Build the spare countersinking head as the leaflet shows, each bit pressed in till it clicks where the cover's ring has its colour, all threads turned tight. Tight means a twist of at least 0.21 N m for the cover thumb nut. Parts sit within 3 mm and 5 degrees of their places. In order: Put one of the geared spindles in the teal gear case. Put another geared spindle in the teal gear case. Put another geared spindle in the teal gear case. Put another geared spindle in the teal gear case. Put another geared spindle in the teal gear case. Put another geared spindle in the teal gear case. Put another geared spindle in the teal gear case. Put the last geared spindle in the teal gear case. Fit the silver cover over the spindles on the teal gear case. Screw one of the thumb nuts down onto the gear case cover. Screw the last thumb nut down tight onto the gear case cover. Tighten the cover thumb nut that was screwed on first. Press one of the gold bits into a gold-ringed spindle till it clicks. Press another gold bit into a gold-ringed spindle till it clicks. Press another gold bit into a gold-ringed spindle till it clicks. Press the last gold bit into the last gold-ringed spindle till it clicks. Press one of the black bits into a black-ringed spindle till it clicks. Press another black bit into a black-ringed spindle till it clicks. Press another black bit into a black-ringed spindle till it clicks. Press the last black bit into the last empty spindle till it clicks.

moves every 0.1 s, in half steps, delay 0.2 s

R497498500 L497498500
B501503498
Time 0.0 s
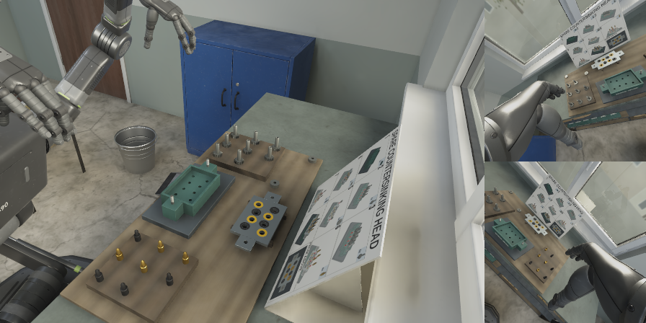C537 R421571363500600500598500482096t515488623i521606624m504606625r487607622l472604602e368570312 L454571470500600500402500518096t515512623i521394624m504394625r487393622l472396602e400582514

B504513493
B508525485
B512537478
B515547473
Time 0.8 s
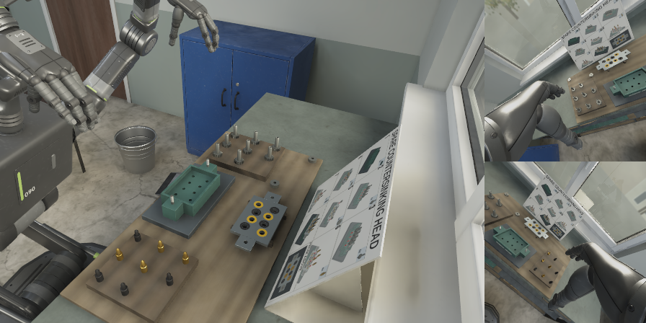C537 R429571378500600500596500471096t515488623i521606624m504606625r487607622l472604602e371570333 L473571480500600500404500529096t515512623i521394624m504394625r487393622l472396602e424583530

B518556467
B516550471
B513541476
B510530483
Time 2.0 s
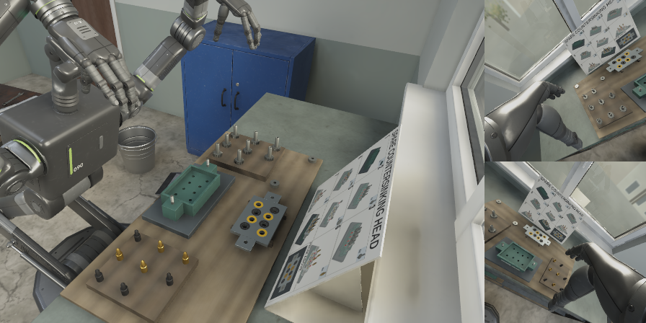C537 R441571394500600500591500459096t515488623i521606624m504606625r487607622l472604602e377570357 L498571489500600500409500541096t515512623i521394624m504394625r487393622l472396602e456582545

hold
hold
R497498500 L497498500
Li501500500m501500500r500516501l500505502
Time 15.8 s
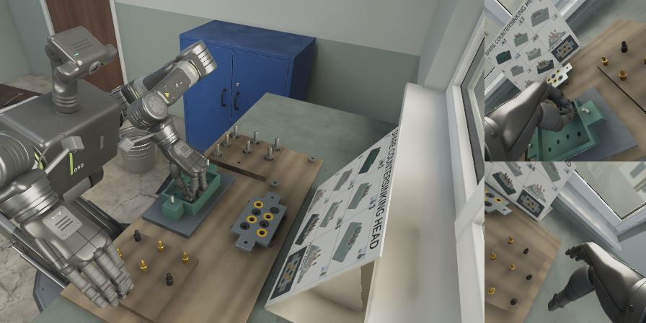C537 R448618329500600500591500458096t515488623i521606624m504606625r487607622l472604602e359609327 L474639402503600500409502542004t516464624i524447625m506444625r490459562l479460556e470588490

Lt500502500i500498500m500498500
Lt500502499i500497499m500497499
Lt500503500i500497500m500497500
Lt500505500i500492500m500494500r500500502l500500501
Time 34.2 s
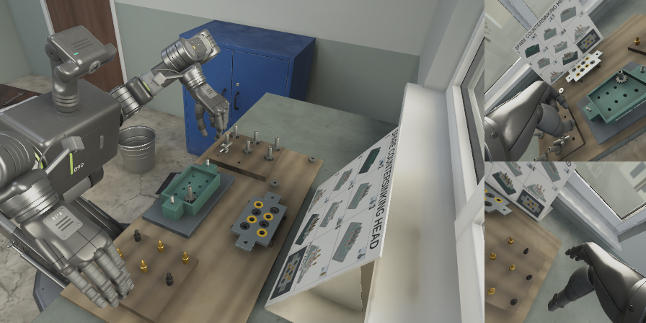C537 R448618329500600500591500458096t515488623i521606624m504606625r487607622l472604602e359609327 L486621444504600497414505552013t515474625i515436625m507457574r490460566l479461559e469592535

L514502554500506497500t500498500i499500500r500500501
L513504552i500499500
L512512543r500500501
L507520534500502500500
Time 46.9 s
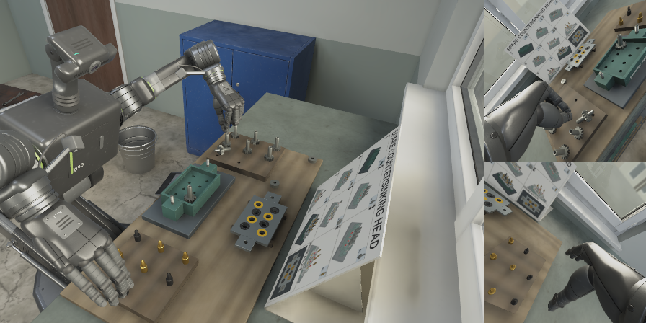C537 R448617329500600500591500458096t515488623i521606624m504606625r487607622l472604602e359609327 L494629463504600496432506573000t515461625i517450625m506457574r490460566l479461559e464608557

hold
Lt500497499
hold
Lr500500501
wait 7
Li500498500
hold
hold
hold
hold
hold
hold
L500516503501498502500t500498499i499497501
L502532503502496503500t500503499i499492501
L504544505504494505500t500508499i498487501
L502544503505494504500t500510500i498487500
L500540503t500507500i499492499
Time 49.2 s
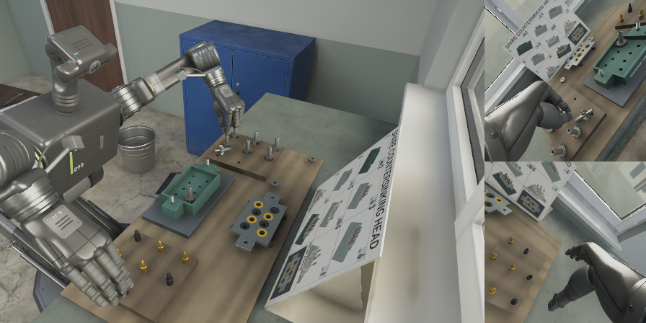C537 R448617329500600500591500458096t515488623i521606624m504606625r487607622l472604602e359609327 L495633464503600497430504572000t515462624i517446626m506457574r490460566l479461559e464610557

L498536501
L498532501
L498528501
L500522503
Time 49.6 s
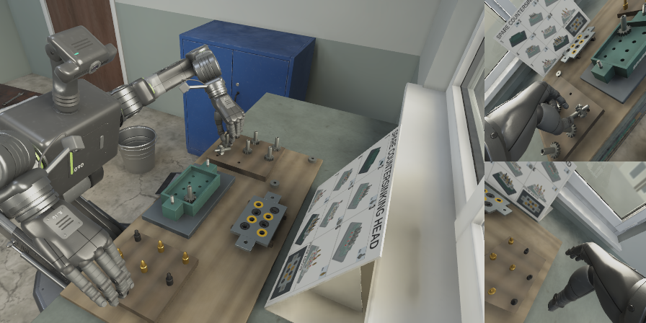C537 R448617329500600500591500458096t515488623i521606624m504606625r487607622l472604602e359609327 L495641464501600499429501570009t515470624i515437626m506457574r490460566l479461559e465612558

L498518501
L498514501t500499500
L498510501
hold
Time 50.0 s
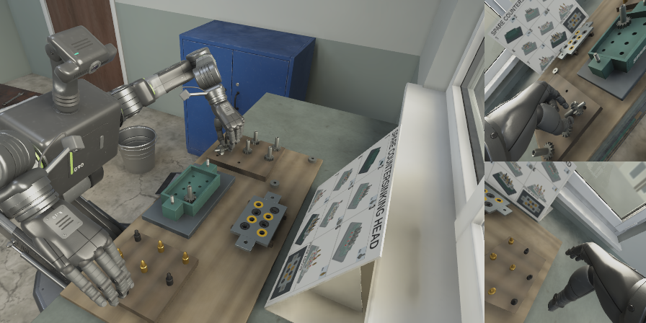C537 R448617329500600500591500458096t515488623i521606624m504606625r487607622l472604602e359609327 L495646464501600499429502570009t515470624i515437626m506457574r490460566l479461559e465614558

hold
hold
Lt500498500i500503500
L498500501t500495500i500505500
Li500505500
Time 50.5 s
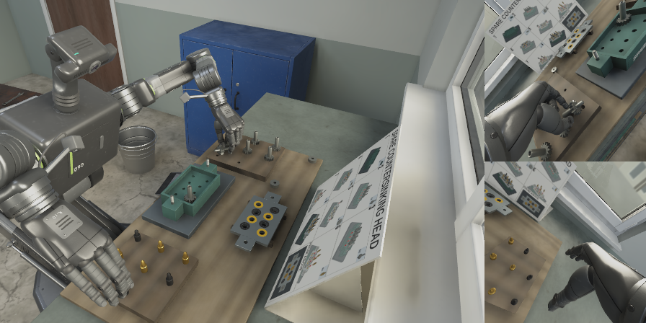C537 R448617329500600500591500458096t515488623i521606624m504606625r487607622l472604602e359609327 L495647464501600499429502570008t515469624i515437626m506457574r490460566l479461559e465614559

Lt500496500i501506500
Lt500495500i501506500
Lt500499500
Lt501496499i501506498m500500499r500500498l500500499
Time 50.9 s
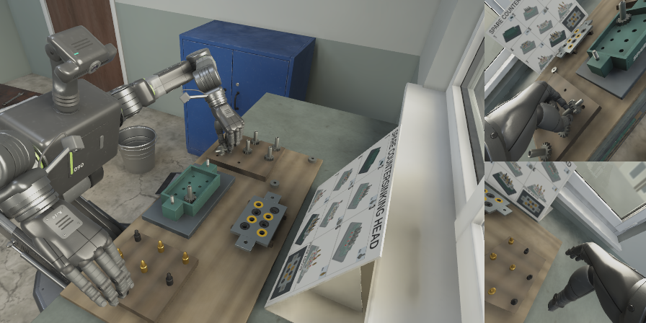C537 R448617329500600500591500458096t515488623i521606624m504606625r487607622l472604602e359609327 L495647464502600499429502570002t515465625i516441627m506457574r490460566l479461559e465614559

Lm500500497r500500497l500500498
hold
Lt500497499m500500497r500500498l500500498
hold
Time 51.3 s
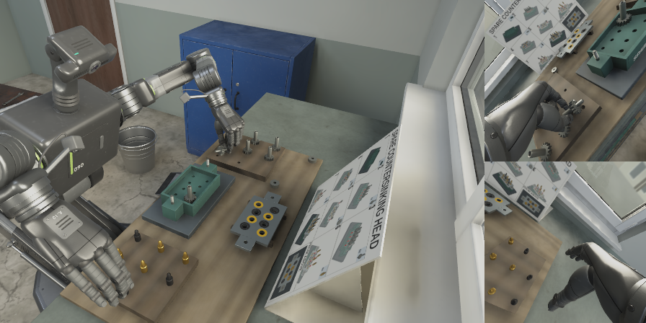C537 R448618329500600500591500458096t515488623i521606624m504606625r487607622l472604602e359609327 L495647464502600499429502570001t515465625i516442626m506456572r491460564l479461558e465614559

Lr499499498
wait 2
L497498502
L496496501
L494492499
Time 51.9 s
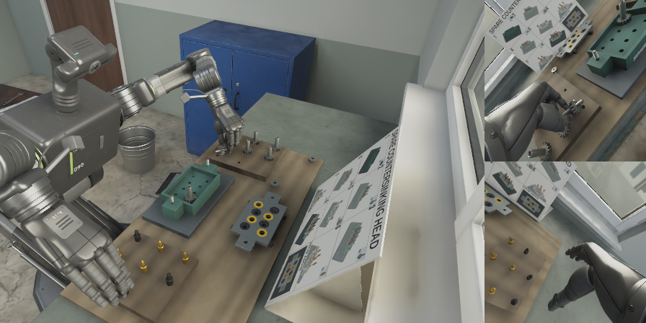C537 R448617329500600500591500458096t515488623i521606624m504606625r487607622l472604602e359609327 L495647464501600499429502570001t515465625i516442626m506456570r490459562l479461556e465614559

L495488496
L494484495e499484496
L491480494e500482493
L488478494
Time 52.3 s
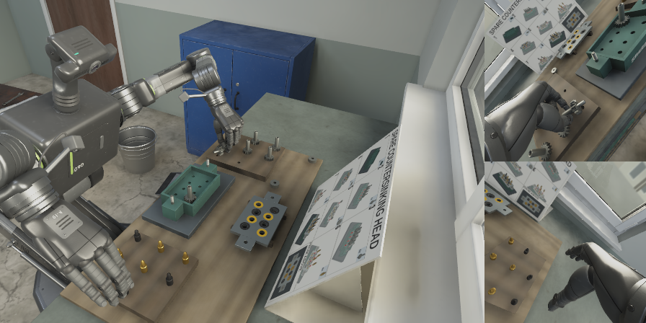C537 R448617329500600500591500458096t515488623i521606624m504606625r487607622l472604602e359609327 L494646463501600499429502570001t515466625i516443626m506456570r490459562l479461556e465613558

L488478494
L491476494
L495474496
L497470500
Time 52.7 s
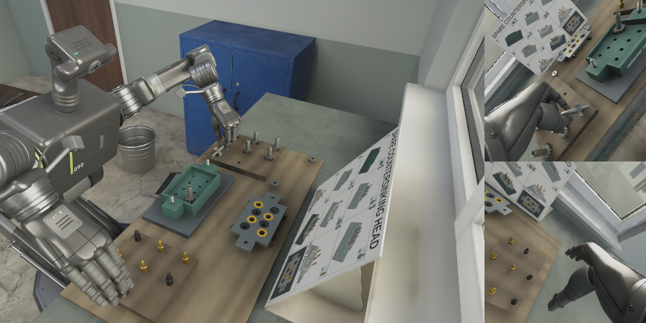C537 R448617329500600500591500458096t515488623i521606624m504606625r487607622l472604602e359609327 L492642462501600499429502570001t515466625i516443626m506456570r490459562l479461556e465610557

L498468501
L498464501
L498464501t501496499i500503499m500500499l500499499
L498462501
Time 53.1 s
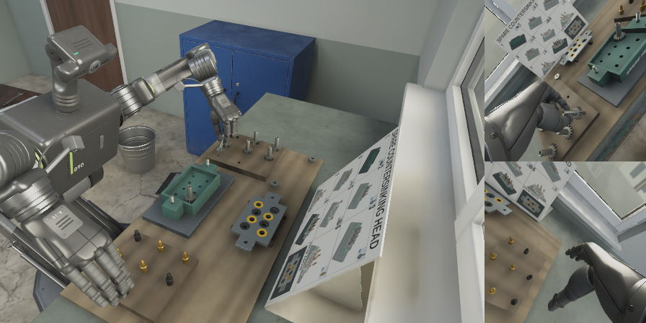C537 R448617329500600500591500458096t515488623i521606624m504606625r487607622l472604602e359609327 L492636462501600499429502570001t515466625i516443626m506456570r490459562l479461556e465608556

L497462502
L498464501
L498466501
L498470501
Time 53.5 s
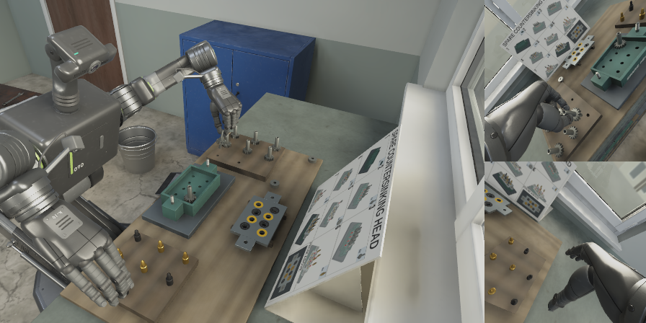C537 R448617329500600500591500458096t515488623i521606624m504606625r487607622l472604602e359609327 L492629462501600499429502570001t515466625i516443626m506456569r490459561l478460556e465606554

L498474501
hold
hold
hold
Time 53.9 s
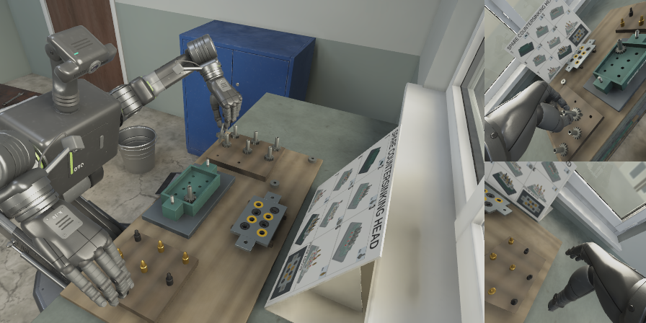C537 R448617329500600500591500458096t515488623i521606624m504606625r487607622l472604602e359609327 L492625462501600499429502570001t515466625i516443626m506456569r490459561l478460556e465604553

hold
hold
L495486489502496499500
L488476474503490498500e505466469
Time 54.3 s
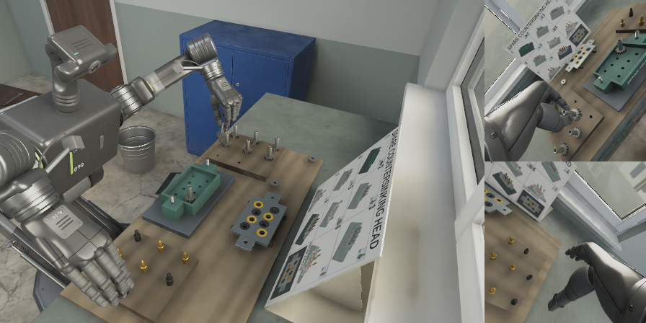C537 R448617329500600500591500458096t515488623i521606624m504606625r487607622l472604602e359609327 L492625462501600499429502570001t515466625i516443626m506456569r490459561l478460556e465604553

L484466455505486496500e507448448
L481468442506484495500
L478474432507482493500
L475484424507482493500
